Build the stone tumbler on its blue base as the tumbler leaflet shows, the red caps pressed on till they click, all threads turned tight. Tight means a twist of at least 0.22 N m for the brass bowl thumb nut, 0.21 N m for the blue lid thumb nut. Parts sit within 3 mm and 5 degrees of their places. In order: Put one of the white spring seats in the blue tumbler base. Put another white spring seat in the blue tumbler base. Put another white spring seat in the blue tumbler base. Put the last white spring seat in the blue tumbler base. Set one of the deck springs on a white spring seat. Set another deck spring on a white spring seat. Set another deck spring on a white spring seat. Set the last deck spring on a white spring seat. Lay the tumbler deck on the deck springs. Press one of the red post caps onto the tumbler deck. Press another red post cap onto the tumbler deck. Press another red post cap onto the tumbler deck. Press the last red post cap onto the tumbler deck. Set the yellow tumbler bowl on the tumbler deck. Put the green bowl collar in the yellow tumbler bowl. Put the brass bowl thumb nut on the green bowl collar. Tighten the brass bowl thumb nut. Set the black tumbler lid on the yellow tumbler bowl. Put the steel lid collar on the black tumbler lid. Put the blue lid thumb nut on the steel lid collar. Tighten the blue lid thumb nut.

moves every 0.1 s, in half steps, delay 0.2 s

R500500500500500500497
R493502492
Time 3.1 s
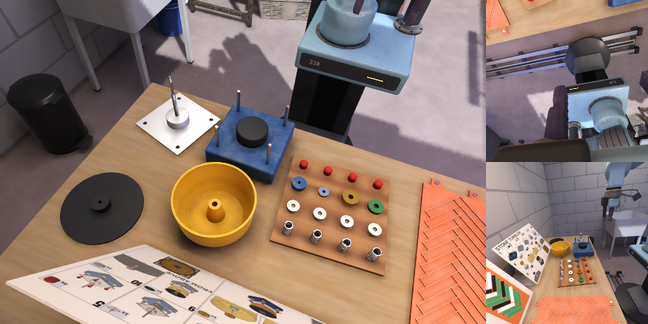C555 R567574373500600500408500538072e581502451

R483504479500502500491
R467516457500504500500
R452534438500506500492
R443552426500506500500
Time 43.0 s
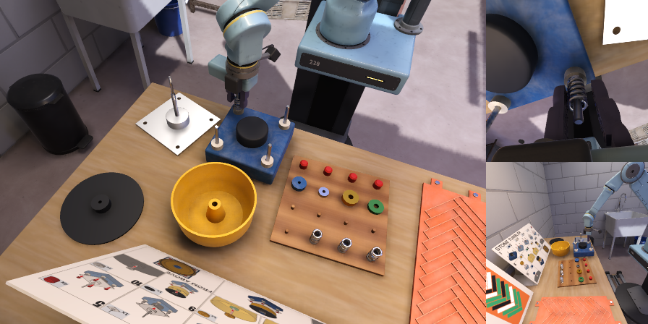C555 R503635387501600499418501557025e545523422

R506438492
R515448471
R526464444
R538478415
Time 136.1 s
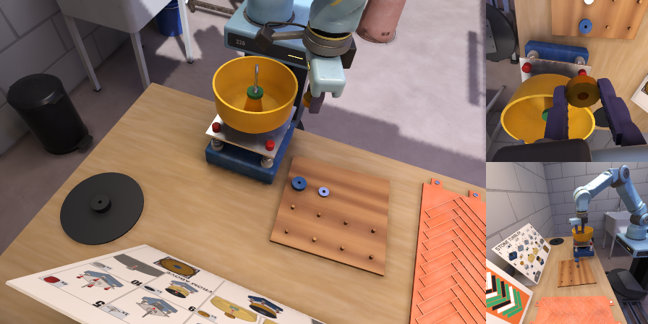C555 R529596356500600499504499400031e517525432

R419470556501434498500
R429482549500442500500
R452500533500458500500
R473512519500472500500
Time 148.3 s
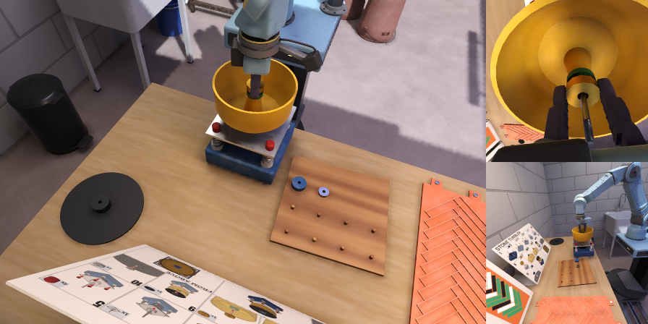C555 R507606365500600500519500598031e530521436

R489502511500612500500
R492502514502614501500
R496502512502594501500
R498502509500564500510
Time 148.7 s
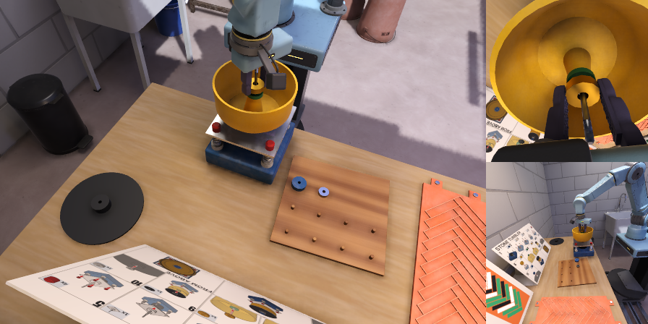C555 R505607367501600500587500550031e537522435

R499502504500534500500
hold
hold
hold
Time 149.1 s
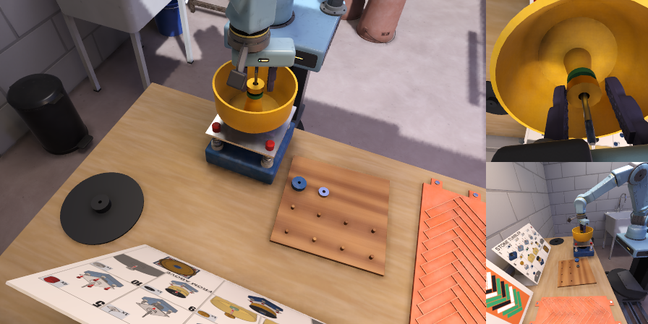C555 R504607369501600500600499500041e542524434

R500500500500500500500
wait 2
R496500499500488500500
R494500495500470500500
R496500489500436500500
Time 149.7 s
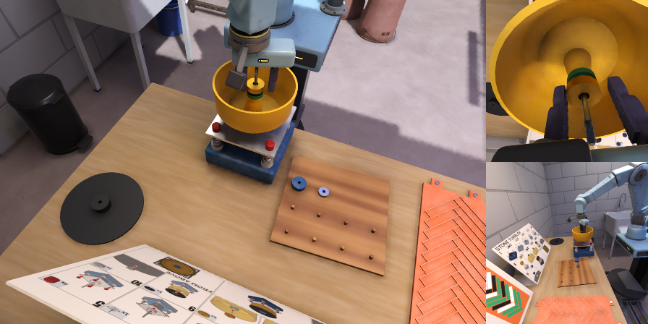C555 R504607369500600500600500500041e542524434

R502500484500404500500
R508498483500388500500
R512498484500386500500
R515500487500386500500
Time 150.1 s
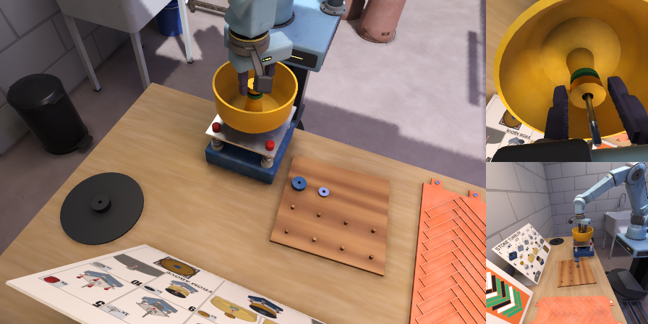C555 R504607366500600500584500554041e537523434

R517502491500388500500
R518500496500388500500
R520498500500386500500
R520498503500386500500
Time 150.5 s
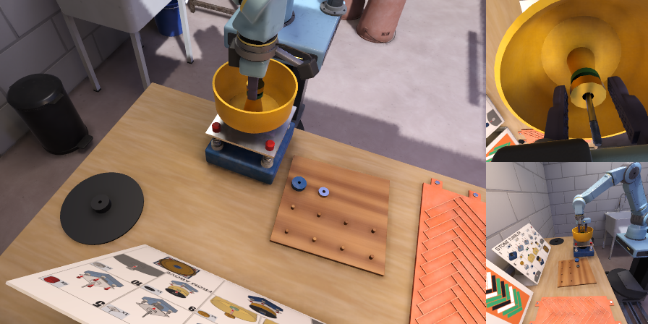C555 R507607364500600500514500599041e530522435

R518500506500386500500
R516500512500386500500
R512500517500386500500
R509500517500386500500
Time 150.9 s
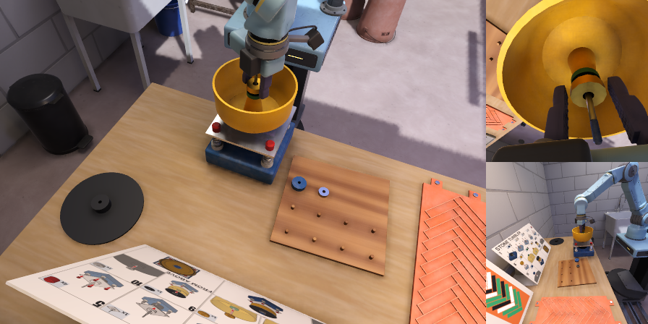C555 R511607365500600500433500574041e525520437

R507502518500386500500
R501500518500390500500
R497498520500392500500
R494500518500392500500
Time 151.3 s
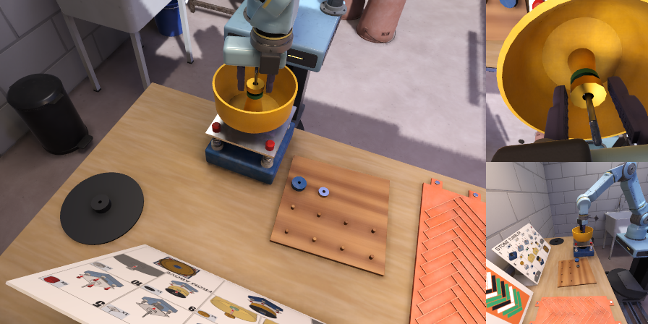C555 R513607369500600500400500498041e519518441

R491500515500392500500
R487500513500392500500
R484500511500394500500
R484500508500396500500
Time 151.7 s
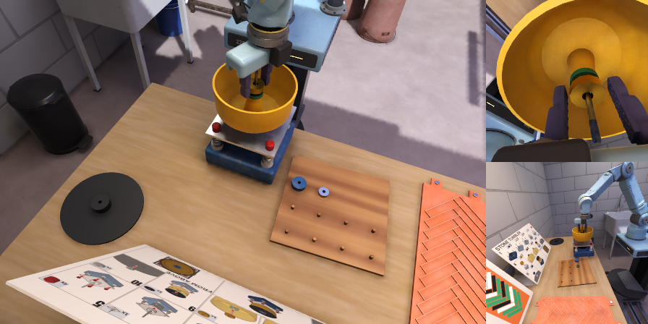C555 R511607372500600500434500425041e513517444

R482500504500396500500
R482500501500396500500
R482500497500398500500
R485500493500402500500
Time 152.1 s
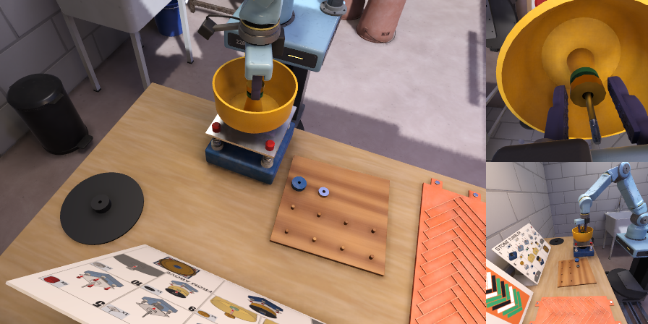C555 R508607374500600500507500400041e505517446

R489500491500424500500
R493502492500448500496
R499500494500474500500
R502500497500492500460
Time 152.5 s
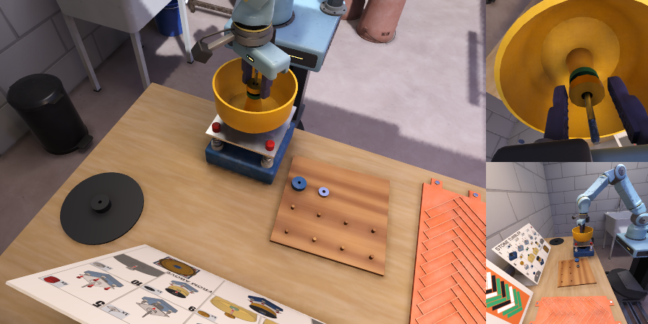C555 R505607372500600500566500425041e499519445

hold
R500500500
hold
hold
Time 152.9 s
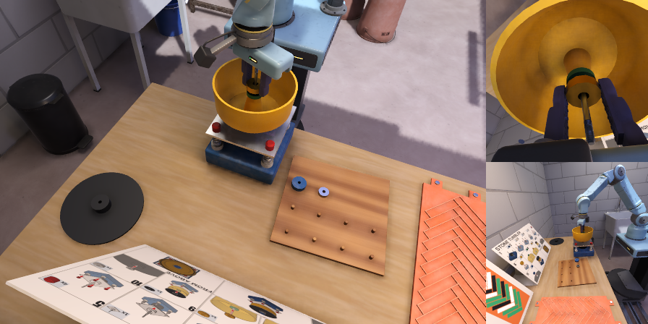C555 R505607372500600500571500430031e498520445

hold
R503500502500526500500
R506500505500556500500
R511500506500582500500
R512500504500598500500
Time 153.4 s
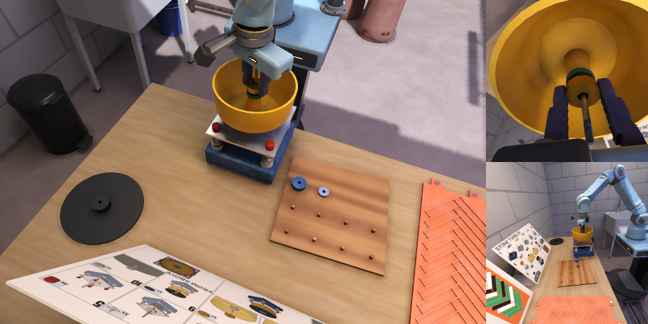C555 R506607372500600500566500425031e499520445

R514500501500606500500
R516500499500608500500
R515500497500608500500
R515502494500608500500
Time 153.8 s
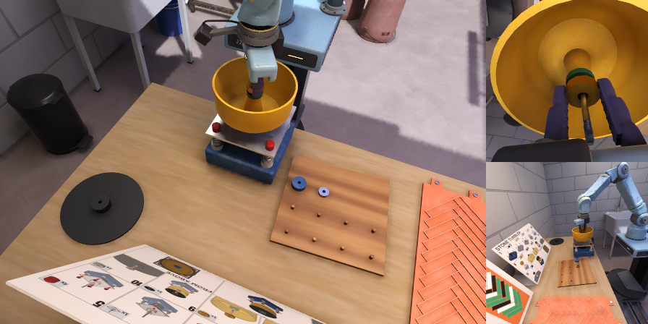C555 R508607373500600500502500400031e505518445

R512502491500608500500
R511502489500608500500
R508502486500610500500
R505502486500610500500
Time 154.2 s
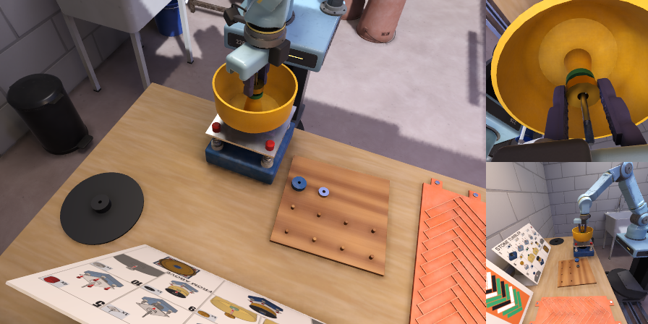C555 R511607372500600500429500430031e512517443

R502502484500610500500
R499502484500612500500
R497502485500614500500
R493502487500612500500
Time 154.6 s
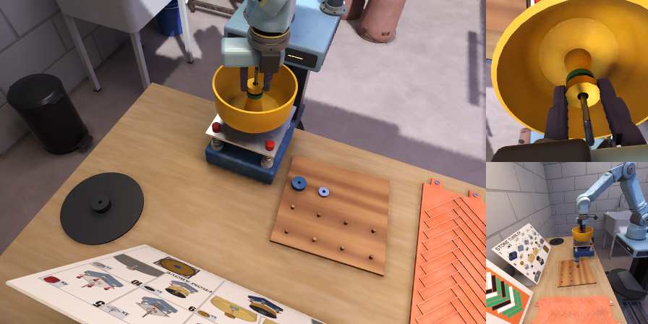C555 R512607369500600500400500506031e519518441

R490502487500612500500
R487502490500614500500
R486502495500612500500
R485502496500614500500
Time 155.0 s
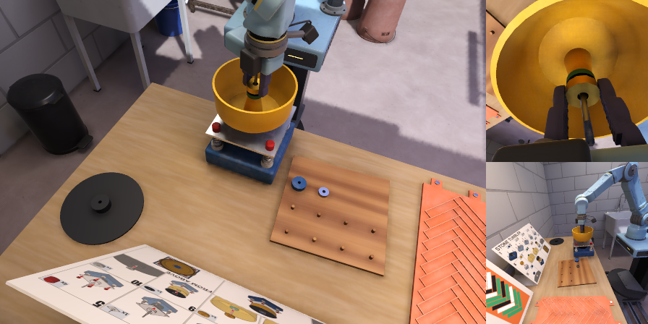C555 R510607366500600500439500580031e524520438

R486502499500612500500
R485502503500612500500
R485502506500614500500
R488502509500612500500e539510492
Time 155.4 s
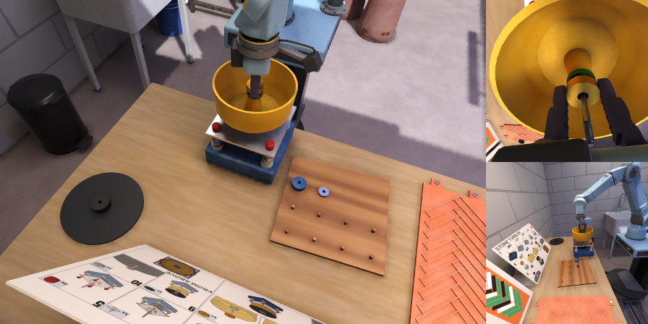C555 R507607365501600500519500598031e530521436

R490502513502612501500e540510493
R492502514502612501500e539510495
R496502512500592500500
R498502509500562500510
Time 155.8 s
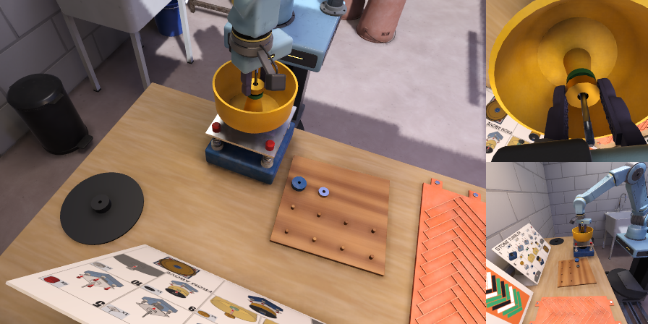C555 R505607367500600500587500549031e538523435

R499502504500534500500
R499502502500512500500
R500500500
hold
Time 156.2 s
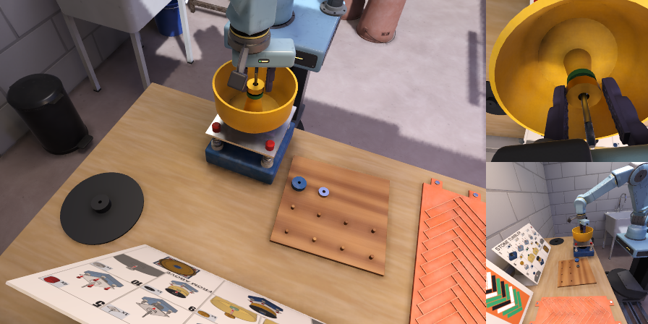C555 R504607369500600500600500500040e543524434

R498500499500492500500
R494500498500482500500
R493500492500454500500
R498500486500418500500
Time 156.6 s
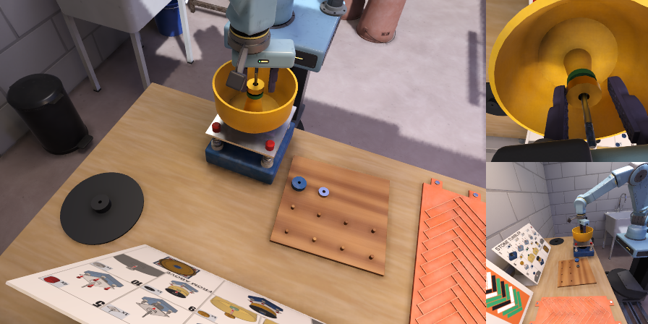C555 R504607369500600500600500501041e543524434

R505500484500398500500
R509498485500392500500
R514498485500392500500
R516500489500392500500
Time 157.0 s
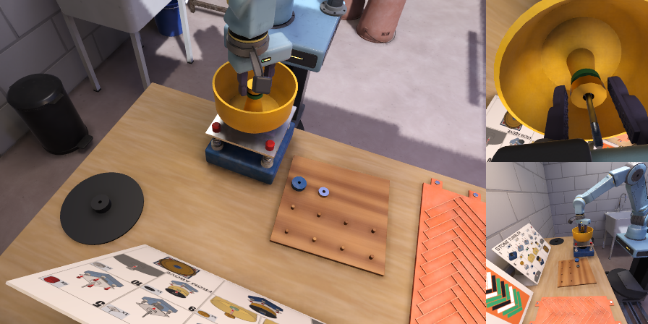C555 R504607366500600500585500552041e537523434

R518500493500390500500
R518500496500394500500
R518500499500392500500
R518500503500392500500
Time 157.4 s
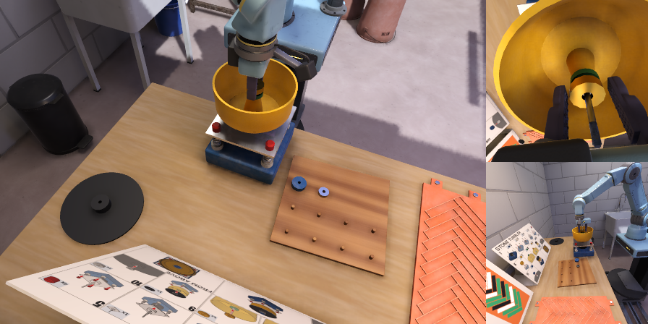C555 R507607364500600500519500598041e531522435

R517500508500392500500
R516500512500394500500
R513500513500392500500
R509498515500394500500
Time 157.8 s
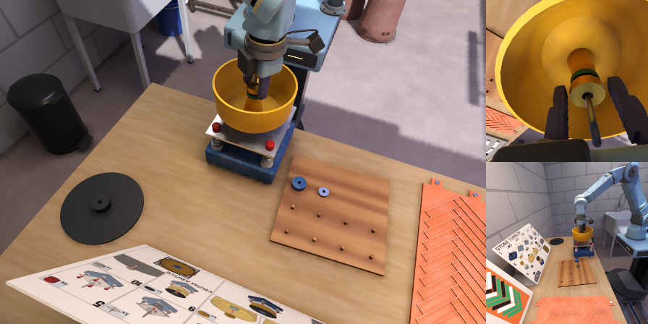C555 R511607365500600500442500581041e525520437

R505500516500408500500
R500500513500432500496
R498500506500460500500
R496500502500484500462
